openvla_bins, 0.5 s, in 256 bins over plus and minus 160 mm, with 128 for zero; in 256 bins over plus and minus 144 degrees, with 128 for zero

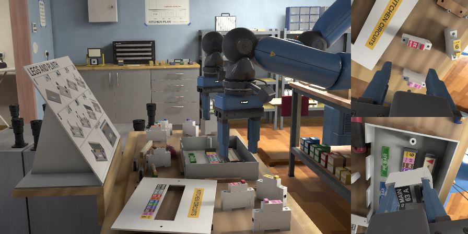R 122 -10 1278, 2 98 21, 92 -10 38, 41. L 139 70 872, 2 98 20, 95 -8 29, 59. Base. Camera 414, -1 -98 -20

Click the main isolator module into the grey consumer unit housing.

127 141 38 128 143 131 85 128 131 124 128 131 128 160 128 128 128
